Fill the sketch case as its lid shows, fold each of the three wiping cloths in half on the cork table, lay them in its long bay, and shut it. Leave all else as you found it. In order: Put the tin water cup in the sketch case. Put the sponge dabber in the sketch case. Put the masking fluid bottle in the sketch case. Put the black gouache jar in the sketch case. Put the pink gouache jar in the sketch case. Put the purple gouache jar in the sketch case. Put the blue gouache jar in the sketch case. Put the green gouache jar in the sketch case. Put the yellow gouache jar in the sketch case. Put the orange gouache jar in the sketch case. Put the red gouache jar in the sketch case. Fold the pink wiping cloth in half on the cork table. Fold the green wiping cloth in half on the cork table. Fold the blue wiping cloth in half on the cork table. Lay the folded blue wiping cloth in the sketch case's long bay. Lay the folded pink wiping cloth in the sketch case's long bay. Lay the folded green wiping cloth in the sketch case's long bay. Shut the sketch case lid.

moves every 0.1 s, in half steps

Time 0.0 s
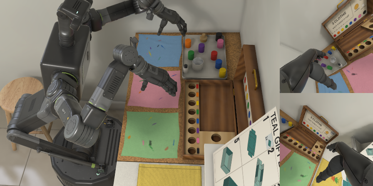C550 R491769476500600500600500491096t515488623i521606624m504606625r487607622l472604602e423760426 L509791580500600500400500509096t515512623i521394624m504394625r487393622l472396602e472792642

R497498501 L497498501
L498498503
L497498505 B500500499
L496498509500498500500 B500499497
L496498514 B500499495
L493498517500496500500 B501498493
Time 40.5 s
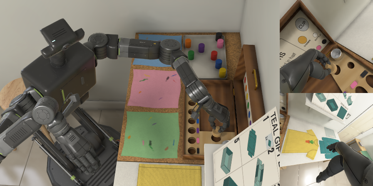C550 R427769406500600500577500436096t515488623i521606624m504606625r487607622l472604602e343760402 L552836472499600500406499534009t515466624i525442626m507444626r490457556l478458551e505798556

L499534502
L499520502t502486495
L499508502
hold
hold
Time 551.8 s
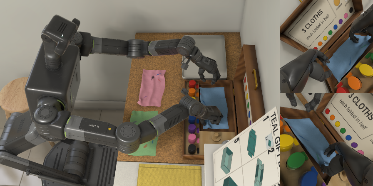C550 R547854494503600500595498532033t516523623i523571624m506572624r490540563l479540557e459798441 L550836542507600500406507533025t515473624i524434626m506434625r490459566l479461559e463821588

Rm500498500r500500497l501500498
Rt500500501r500500497l500500498
R498502499t500499500r500501498
Ri500499500l500501499
Rt500499500r500501501l500500501
Rt500499501i500499501
Rt500498501m500500501r500500502l500499502
Rr500500502
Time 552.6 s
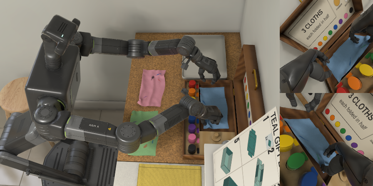C550 R547854494503600500595497532032t515523624i523569626m506570625r490541562l479539556e459798441 L550836542507600500406507533025t515473624i524434626m506434625r490459566l479461559e463821588

Rt500499500m500499500r500500502l500500502
Ri500499500
Rr500500501
Rr500500501
hold
R498498499
R498496499i500501500r500500501l501500501
R497494498t500499501i500502500m500502501
R496488499t500498501i500504500m500503501r500500502l500500501
R496478499
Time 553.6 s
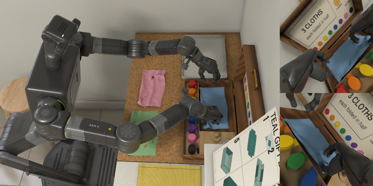C550 R547853494503600500595498532034t515522625i523570626m506571625r490541565l479540559e459797440 L550836542507600500406507533025t515473624i524434626m506434625r490459566l479461559e463821588

R497468501t500499500
R497462501499500497500
R496458502
R495458504499500497500
R494458506
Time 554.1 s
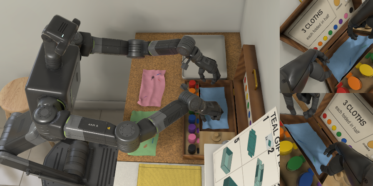C550 R547845495504600499595496532036t515521625i523572626m506572626r490541566l478539559e459793439 L550836542507600500406507533025t515473624i524434626m506434625r490459566l479461559e463821588

R496458507501500496500
R494462506
R494468506501500496500
R495474504
R498482503
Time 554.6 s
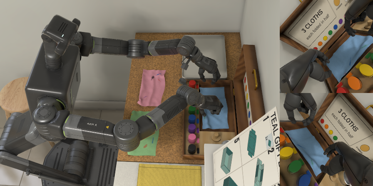C550 R546837496507600500594493532036t515521625i523572626m506572626r490541566l478539559e459789438 L550836542507600500406507533025t515473624i524434626m506434625r490459566l479461559e463821588

R497490501
R497494501
hold
hold
hold
R492498502t500503500i500498500m500498500 L492496502t500504500i500496499m500496500
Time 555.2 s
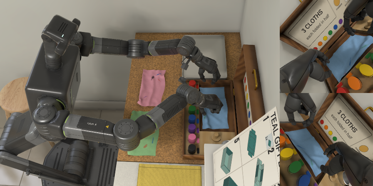C550 R546836497507600500594494532036t515521625i523572626m506572626r490541566l478539559e459789438 L550836542507600500406507533025t515473624i524434626m506434625r490459566l479461559e463821588

R482496505t500508499i500496500m500496499r500500498l501500499 L484496506
R472496510t500503500i500498500m500498500r500499500l501500500 L472496510t500503500i500497500
R462494514t500499500 L462494514
R451494520t500497500 L452494519
R441492524 L440494525
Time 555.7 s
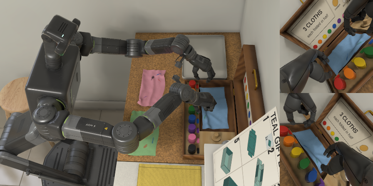C550 R539836500507600500594493532032t515524624i524570626m506570626r491540566l479539559e458788435 L543836545507600500406507533032t515477624i524430626m506430625r490459566l479461559e460824593

R429492528 L430492531500502500500
R419492533 L420492534
R412492536 L414492537500502500500
R411492537 L411492537
R411494537 L412494540
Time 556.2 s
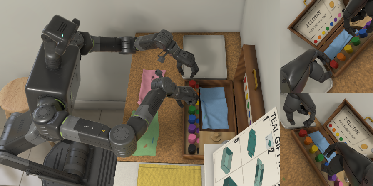C550 R519834508508600500594493532032t515523624i524570626m506570626r491540566l479539559e456785430 L524834554508600499406508534032t515477624i524430626m506430625r490459566l479461559e451830606

R412496540 L413496541
R412500543 L413500541499500504500
R412502543501500503500 L412502543
R412504543 L413504546
R415504542501500503500 L416504545501502503500
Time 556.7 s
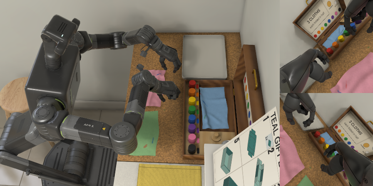C550 R499835518507600500595494532032t515523624i524570626m506570626r491540566l479539559e456784432 L504835565507600499406507534032t515477624i524430626m506430625r490459566l479461559e437833620

R414504544501500503500 L416504545499502504500
R415504542501500506500 L414504544
R413508541 L414508544499500504500
R414514540 L416514541
R420526534 L422524535
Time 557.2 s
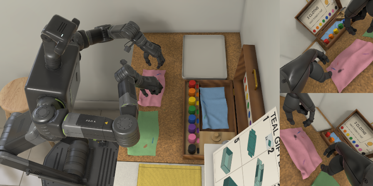C550 R479837529504600500595496532032t515523624i524570626m506570626r491540566l479539559e459785440 L484837575505600499406505534032t515477624i524430626m506430625r490459566l479461559e418832634

R429534528 L431532529501500503500
R442540519 L444538520
R454538513502500501500 L455538514
R466534509 L466534509
R473526504 L473528504
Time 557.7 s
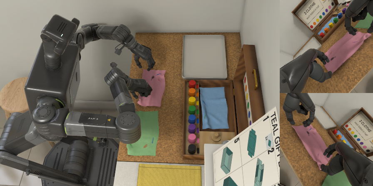C550 R468846533504600501595496532032t515523624i524570626m506570626r491540566l479539559e460790447 L473846580504600499406504534032t515477624i524430626m506430625r490459566l479461559e399832639

R481518504 L482518502
R489510502 L490510501
L494504501
hold
R499498497
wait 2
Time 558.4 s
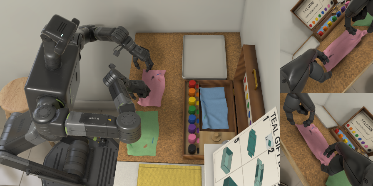C550 R466848533504600501595496532032t515523624i524570626m506570626r491540566l479539559e461792448 L471849580504600499406504534032t515477624i524430626m506430625r490459566l479461559e395834639

R497500498 L499500497
R497504498 L498504499
R497510498 L497508498
R497514498499498502500 L497514498
R497516498 L497516498
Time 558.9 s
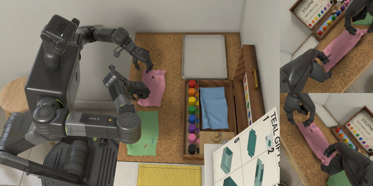C550 R466851533503600501595497533032t515523624i524570626m506570626r491540566l479539559e461793448 L471851580504600499406504534032t515477624i524430626m506430625r490459566l479461559e394834638

R496518495 L497520498
R498518496 L497520498
R498518496 L497518498501500503500
R497514498 L497514498
R497512498 L497510498
